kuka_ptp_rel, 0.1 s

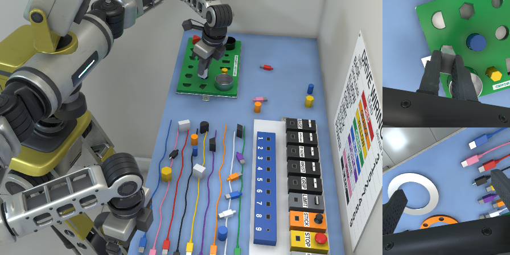R joints 103 72 -93 115 -82 97 -136, 380 -315 982, 0 0 -100, 0 100 0, 110. L joints 80 80 -76 124 98 -106 29, 293 341 940, -24 6 -97, 27 96 0, 15. Torso joints 376. Base. Camera 680 -759 1800, -26 68 -69, 93 36 0

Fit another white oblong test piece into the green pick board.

L: PTP_REL {A1 -0.54, A2 2.05, A3 0.32, A4 -3.96, A5 -0.50, A6 0.37, A7 -1.79}
L: GRIP(0.1)
